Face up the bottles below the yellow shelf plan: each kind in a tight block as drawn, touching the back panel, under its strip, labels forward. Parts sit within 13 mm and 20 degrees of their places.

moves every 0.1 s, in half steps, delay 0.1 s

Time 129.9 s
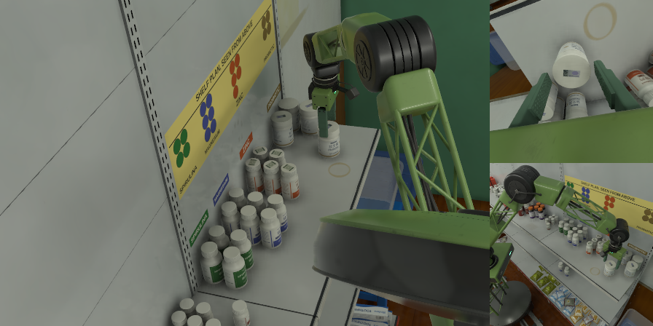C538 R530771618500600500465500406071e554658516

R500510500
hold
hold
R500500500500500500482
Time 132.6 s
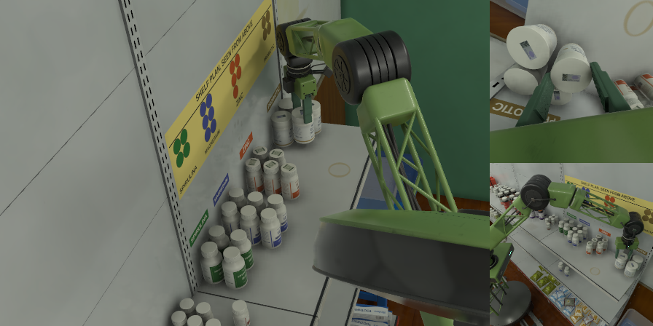C538 R514767630500600500536500407059e545669524

R503520503
R502520504
R500516504
R500510504
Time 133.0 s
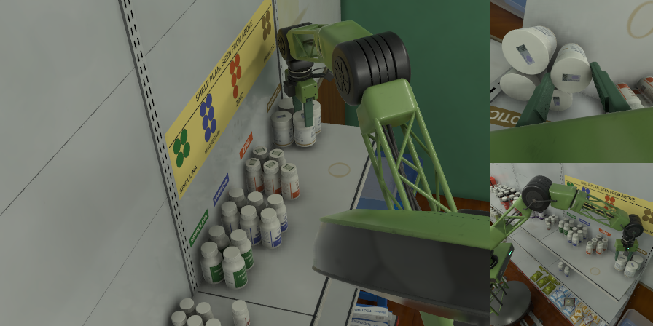C538 R514771631500600500536500407059e545670526

R499504503
R501502502500500500510
R500502500500500500509
hold
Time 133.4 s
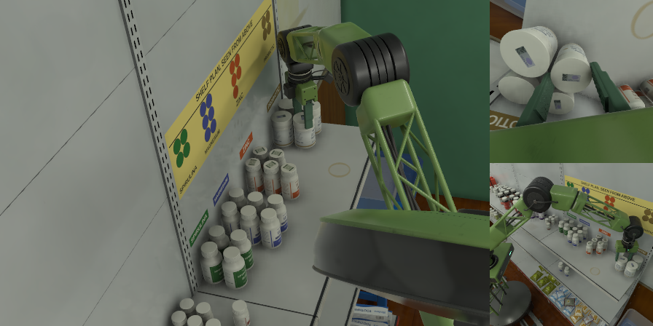C538 R514773631500600500536500407060e544671526

hold
hold
hold
R500484500
R500464500500500500536
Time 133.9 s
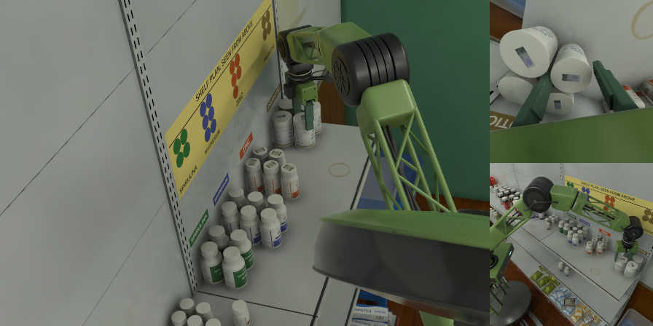C538 R514773631500600500536500407068e544671526

R503432497
R508410492500502500500
R520396480499506503500
R533400466498510505500
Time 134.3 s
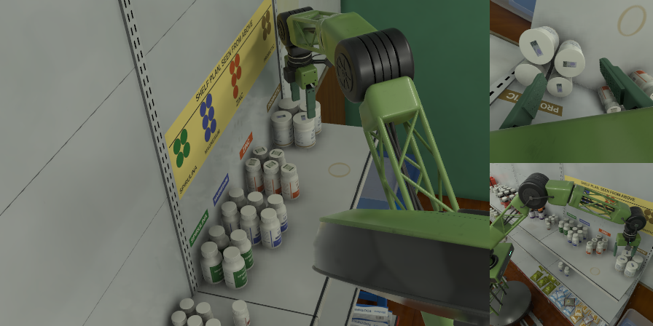C538 R515757630500600500535500406097e546667523

R553414446498514505500
R566436431499518507500
R575464423498522510500
R580486418498522510500
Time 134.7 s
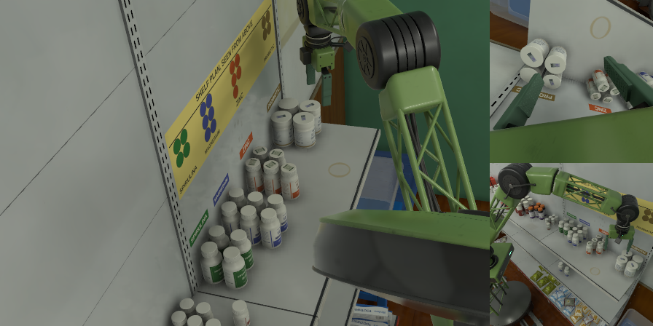C538 R527741618495600500524501403104e554653511

R573498424497520508500
R561498436496518506500
R542500457498512505500
R525500473499506503500
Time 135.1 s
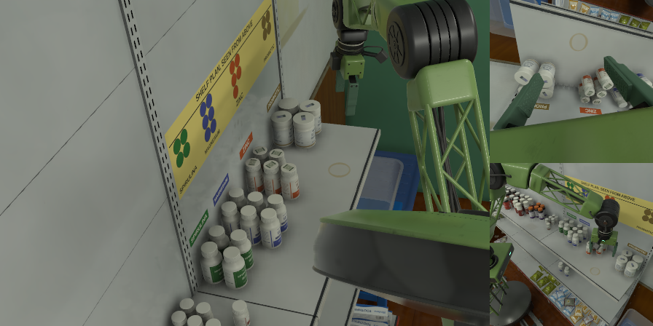C538 R542740603489599499510500400104e565641496

R512500488
hold
hold
hold
